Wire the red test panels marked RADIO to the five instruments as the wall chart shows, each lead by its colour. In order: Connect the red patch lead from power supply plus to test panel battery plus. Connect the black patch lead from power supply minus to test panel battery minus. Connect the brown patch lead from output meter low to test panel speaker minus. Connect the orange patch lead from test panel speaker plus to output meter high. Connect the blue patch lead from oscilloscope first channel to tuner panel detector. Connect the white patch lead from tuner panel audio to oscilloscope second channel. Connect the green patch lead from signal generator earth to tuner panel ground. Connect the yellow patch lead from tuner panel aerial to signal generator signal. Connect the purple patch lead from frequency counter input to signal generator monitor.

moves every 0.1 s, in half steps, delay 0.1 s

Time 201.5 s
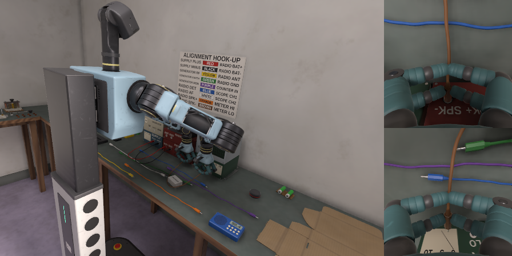C519 R535642488503600503421501561000t519495607i519506607m481511607r481490607e543559416 L509648526503600504421500561000t519505608i519494607m481489607r481510607e435569530

Lt500495495i500509492m500510492r500490492
Lt500505499i500497498m500501498r500499498
Lt500511501i500489501m500494501r500506501
Lt500512502i500487502m500493502r500507502
Lt500510502i500488503m500493502r500507502
Lt500504500i500495501
Lt500501500m500499500r500502500
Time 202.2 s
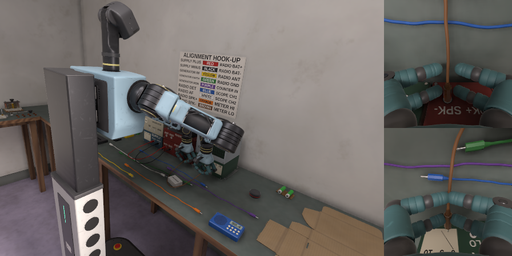C519 R535642489503600503421501561000t519495607i519506607m481511607r481490607e543559416 L509648526503600504421500561021t519519609i519482609m481482609r481518609e435569530

L496496498t500499500
L494484495r500499500
L490468493
R489500509 L474456492500494500500
R479500519 L457452493498484501500e463486554
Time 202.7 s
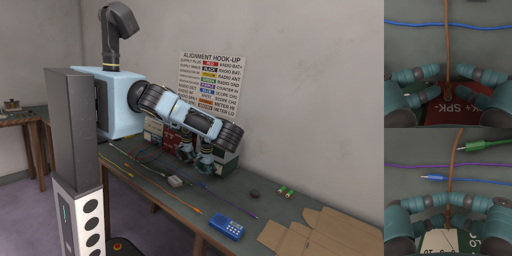C519 R535642488503600503421501561000t519495607i519506607m481511607r481490607e543559416 L508645526503600504421500561020t519518609i519482609m481482609r481518609e433568533

R466500531 L434456500497472502500
R459500542501500502500 L418462505495464504500
R458504547 L409470507494458502500
R465510547i500486488 L408472505494458502500
R480518540 L414476503494462502500
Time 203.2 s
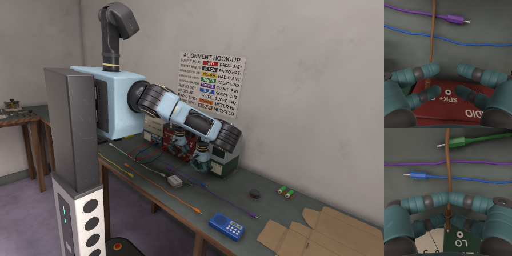C519 R528643497503600503421500561000t519495607i519506607m481511607r481490607e542563424 L492636526502600502408501540020t519518609i519482609m481482609r481517609e419567547

R497524532 L426480502495466504500
R507526522 L442486499497474502500
R508520517 L457490500497480502500
R506512508 L473494501
hold
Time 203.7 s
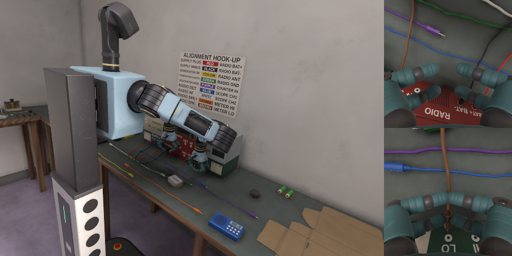C519 R528648502502600503421500561000t519495607i519506607m481511607r481490607e540566429 L481633526501600500403501523020t519518609i519482609m481482609r481517609e409568552

L493498498
hold
hold
hold
R503494508
R508492514
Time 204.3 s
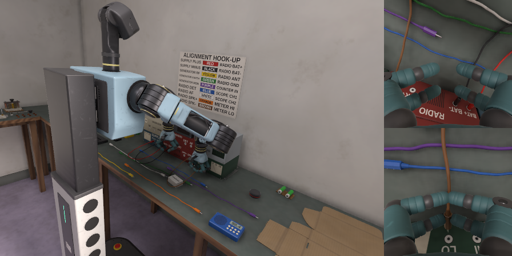C519 R528648502502600504421500561000t519495607i519506607m481511607r481490607e540566429 L480633526500600500402500522020t519518609i519482609m481482609r481517609e409568552

R510492520
R511494517e500494520
R509500516
R508502514
R507504512
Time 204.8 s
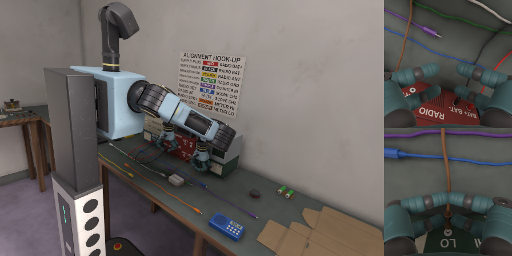C519 R531647506502600504421500561000t519495607i519506607m481511607r481490607e540566433 L480633526500600500402500522020t519518609i519482609m481482609r481517609e409568552

R507500512
R509498516
R511498517
R513498520
R515498519
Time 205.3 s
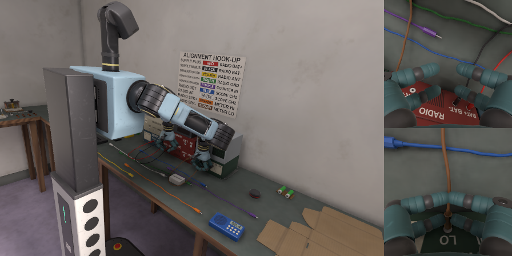C519 R533648508502600503421500561000t519495607i519506607m481510607r481490607e539566435 L480633526500600500402500522020t519518609i519482609m481482609r481517609e409568552

R513498517
hold
R501498504
R496498498
R495498496
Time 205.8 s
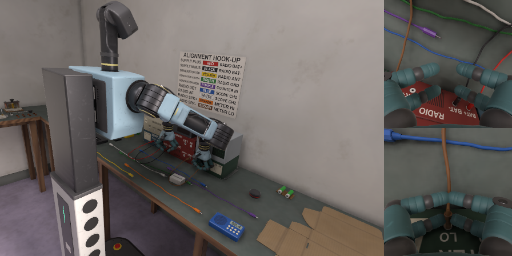C519 R533647509503600504421500561000t519495607i519506607m481510607r481490607e539566435 L480633526500600500402500522020t519518609i519482609m481482609r481517609e409568552

hold
hold
hold
hold
Rt500504496i500491492m500490492r500510492
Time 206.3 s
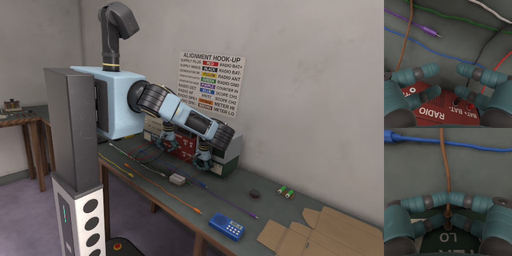C519 R533647509503600504421500561000t519495607i519506607m481510607r481489607e540566435 L480633526500600500402500522020t519518609i519482609m481482609r481517609e409568552

Rt500495500i500502498m500499498r500501498
Rt500488502i500510501m500506501r500494501
Rt500488503i500512502m500507502r500493502
Rt500489502i500512502m500507502r500493502
Rt500496501i500506502
Ri500502501m500501501r500499501
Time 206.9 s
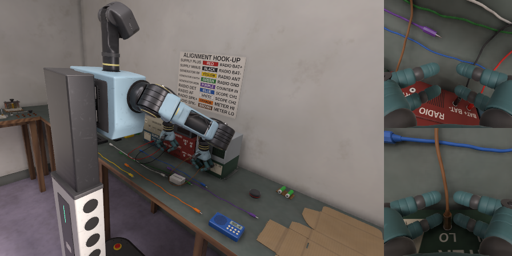C519 R533647509503600504421500561020t519482609i519517609m481517609r481482609e539566435 L480633526500600500402500522020t519518609i519482609m481482609r481517609e409568552

R499496498t500501500
R496482495t500501500i500499500r500501500
R491466489 L497500500500498500500
R491458475500508500500 L486500495500492500500
R488458459498520501500 L476500491500486500500
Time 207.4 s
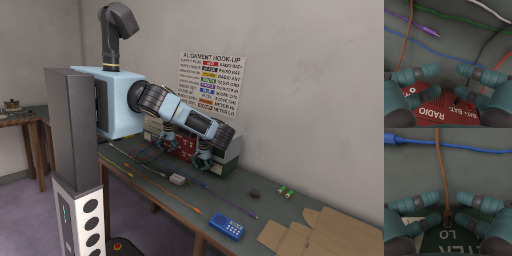C519 R532644508503600504421500561019t519482609i519518609m481517610r481482609e541564432 L480633526500600500402500521020t519518609i519482609m481482609r481517609e408568552

R489468443498532501500 L462500484500478500500
R489480433498542501500 L454502480500470500500
R490488427498546501500 L447502477500466500500e466506508
R490490425498548501500 L446504479500466500500
R490488425498548501500 L445504477500466500500
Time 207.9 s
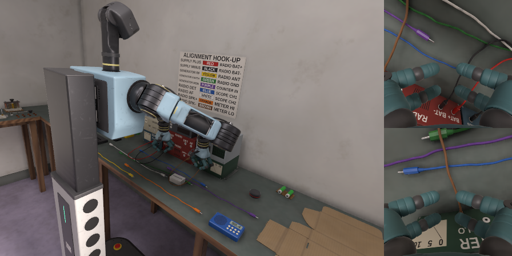C519 R531639495503600503439499579019t519482609i519518609m481517610r481482609e542561420 L472633523501600500400501503020t519518609i519482609m481482609r481517609e402570554

R492490423498548501500 L446504476500464500500
R492490423498548501500 L446502476501464502500
R489490423497548502500 L446502476500464503500
R489490423497548502500 L446502479500466500500
R489492423497550502500 L445504477500466500500
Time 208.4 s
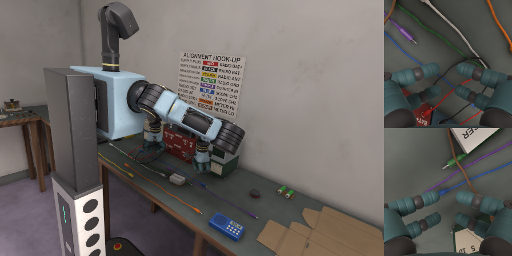C519 R529637479503600502470499595019t519482609i519518609m481517610r481482609e542556406 L461634518500600500403500477020t519518609i519482609m481482609r481517609e393572554

R490494425498550501500 L446504479500466500500
R489496423498548501500 L446504476498464501500
R489496420498548501500 L446502476498464501500
R488498421498548501500 L445502477500466500500
R488498421498548501500 L445504477500466500500
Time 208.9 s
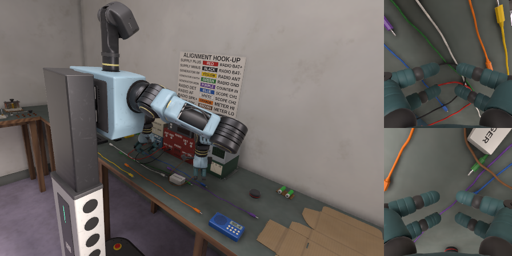C519 R527636463502600500505500600019t519482609i519518609m481517610r481482609e539548393 L450635513500600500412500453020t519518609i519482609m481482609r481517609e384575553

R488498421500548503500 L446504479500466500500
R489498420501548502500 L446504479500464500500
R488500419501548502500 L446504479498464501500
R488506421500548500500 L446510476500466500500e463504491
R487516424498546501500 L449520476501468502500
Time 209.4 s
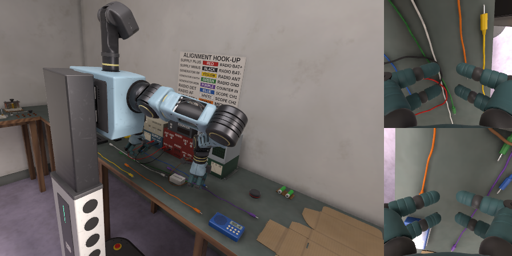C519 R525636446501600501540499592019t519482609i519518609m481517610r481482609e533536383 L439636508500600500426500432020t519518609i519482609m481482609r481517609e375576551

R489536436498540501500 L455540481501472502500
R492554450498530501500 L466558486498478501500
R494558469500518500500 L478562491
R498550484 L489552496500494500500
R498532494 L494532499
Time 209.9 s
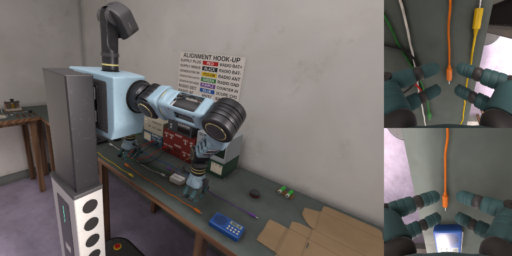C519 R523645435500600500560500580019t519482609i519518609m481517610r481482609e533536382 L432645505499600500439500421020t519518609i519482609m481482609r481517609e370579548

hold
R497504500500500500500
hold
hold
R491488512t500491502i500509502m500510502r500491502
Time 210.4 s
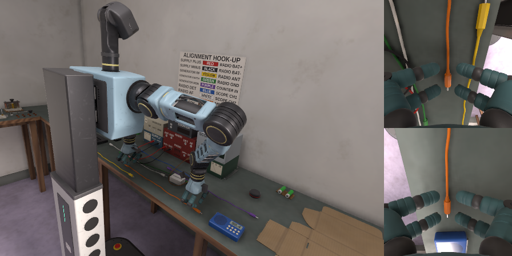C519 R523648435500600500561500579019t519482609i519518609m481518610r481482609e533538383 L432648505500600501439500421020t519518609i519482609m481482609r481517609e370579547

R484478525500498500500t500479513i500521513m500522513r500479513
R474462545r500480512
R466454561500496500500m500515509
R456448581500494500500
R449450597500492500500
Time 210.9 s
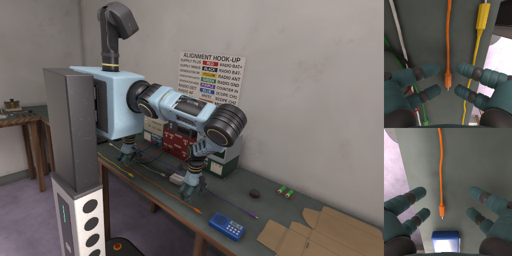C519 R517640447500600500559500581060t519461622i519538622m481539622r481462621e535541385 L432648505500600501439500421020t519518609i519482609m481482609r481517609e370579547

R446462610500492500500e533570573
R444478618500492500500i500501500e533584596
R447490621500492500500
R447500619500492500500
R452508605500492500500
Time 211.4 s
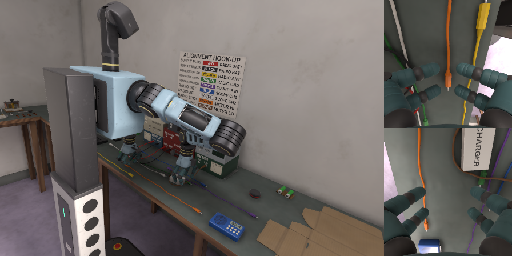C519 R508636469500600499554501584061t519461622i519539622m481539622r481462622e541558404 L432648505500600501439500421020t519518609i519482609m481482609r481517609e370579547

R460516589
R470520566503496500500
R478520547
R487514525
R493508510
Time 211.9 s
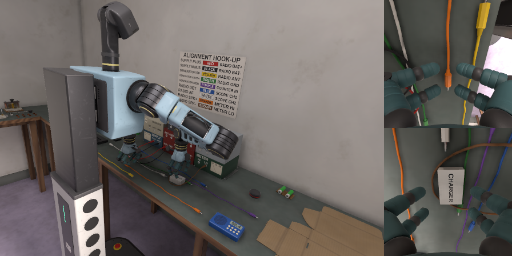C519 R502640483499600500552501585061t519461622i519539622m481539622r481462622e540567419 L432648505500600501439500421020t519518609i519482609m481482609r481517609e370579547

hold
hold
hold
R499512498t500503496i500497496m500497496r500503496
R499526498t500504499i500493499m500493499r500507499
R500542500t500502497i500497497m500497497r500502497
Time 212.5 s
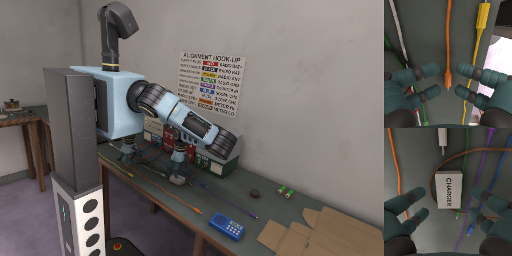C519 R501642483499600500552500585057t519464620i519537620m481537620r481464620e539568419 L432648505500600501439500421020t519518609i519482609m481482609r481517609e370579547

R500548500500500497500t500504499i500493498m500493498r500507498
R499544498t500499500i500502500m500502500r500498500
R499534498t500499499i500502499m500502499r500498499
R499520498
hold
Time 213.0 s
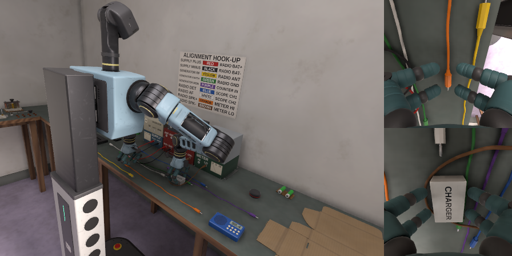C519 R501651484501600500552500585055t519464619i519536619m481536618r481465618e537571420 L432648505500600501439500421020t519518609i519482609m481482609r481517609e370579547

hold
R499500498
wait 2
Rt500508494i500493494m500492494r500508494
hold
Ri500493495
Rt500504496i500495496m500496496r500504496
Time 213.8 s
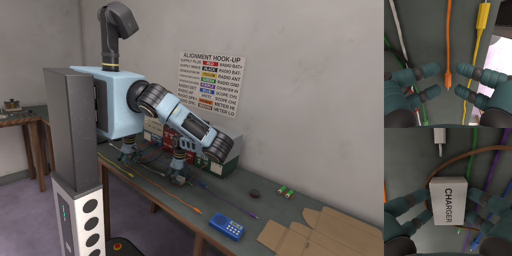C519 R501651483501600500552500585043t519471613i519530614m481530614r481470614e537572420 L432648505500600501439500421020t519518609i519482609m481482609r481517609e370579547

Rt500501500i500498500m500498500r500502500
Rt500503499i500495499m500495499r500505499
Rt500505499i500491498m500491498r500508498
Rt500506498i500490497m500490497r500509497
R499492498r500509497
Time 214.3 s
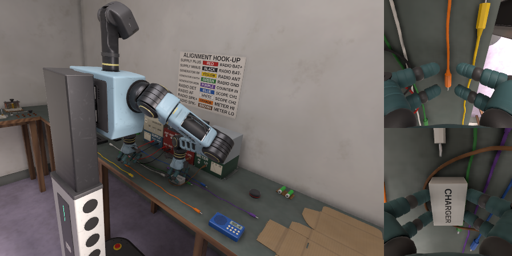C519 R502651483501600500552500585040t519472613i519529614m481528613r481472613e537572420 L432648505500600501439500421020t519518609i519482609m481482609r481517609e370579547

R497480500e508488504
R498470501
R497466500
R500470500
hold
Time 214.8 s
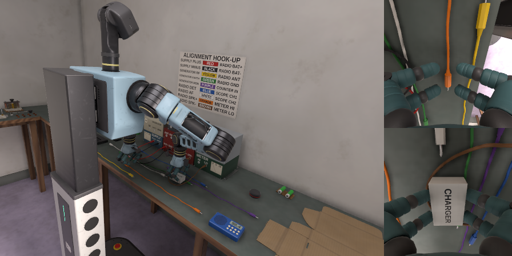C519 R501646484501600500552499585040t519472613i519528614m481528613r481472613e539569420 L432648505500600501439500421020t519518609i519482609m481482609r481517609e370579547

hold
hold
hold
R488498484500502500500
R477498467500506500500
R464498447500510500500
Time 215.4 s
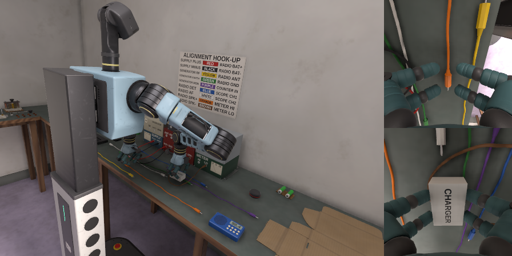C519 R500645482501600500553500585040t519472613i519528614m481528613r481472613e539569419 L432648505500600500439500421020t519518609i519482609m481482609r481517609e370579547

R457502437500512500500
R459512436500512500500
R462526444500512500500
R475534461
R485532481
